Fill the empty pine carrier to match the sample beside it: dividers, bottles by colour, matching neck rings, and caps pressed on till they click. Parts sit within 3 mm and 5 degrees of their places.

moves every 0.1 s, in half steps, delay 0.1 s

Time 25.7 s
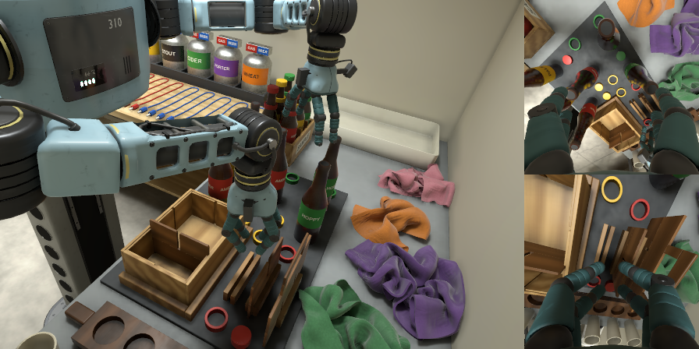C535 R512613355510599495597489477017t519484631i519517631m481516631r481483631e443547316 L535577411500600500545500411112t519566631i519434631m481434631r481566631e511537481

R541516489503546491500
R521516494
hold
R502504498
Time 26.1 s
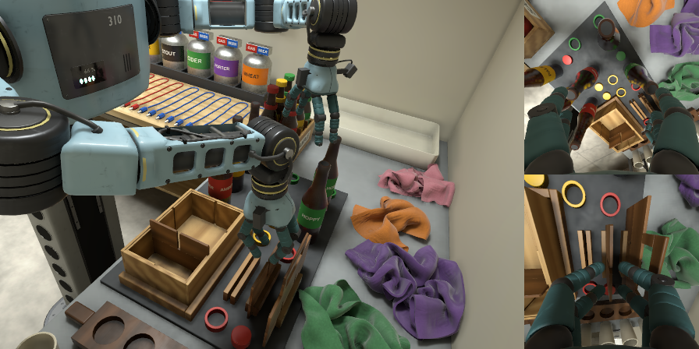C535 R518615354512599494590487458017t519484631i519517631m481516631r481483631e445548319 L535577411500600500545500411112t519566631i519434631m481434631r481566631e511537482

R498500498500502498500
hold
hold
hold
R498510498
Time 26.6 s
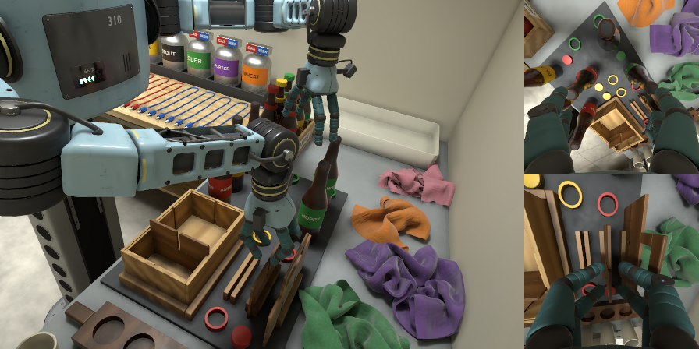C535 R518615353513599494589486458017t519484631i519517631m481516631r481483631e445548319 L535577411500600500545500411112t519566631i519434631m481434631r481566631e511537482

R498524498
R498536498
R496542501t500506500i500495500m500495500r500505500
R496538501
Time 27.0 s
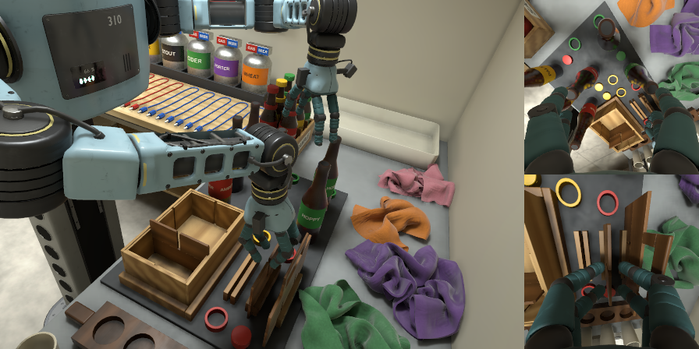C535 R518619353513599494589486458017t519484631i519517631m481516631r481483631e445550319 L535577411500600500545500411112t519566631i519434631m481434631r481566631e511537482

R498530500t500506500i500495500m500494500r500505500
R498520500t500506500i500494500m500494500r500505500
R498512500t500506500i500495500m500494500r500505500
R498506500t500504500i500495500m500497500r500505500
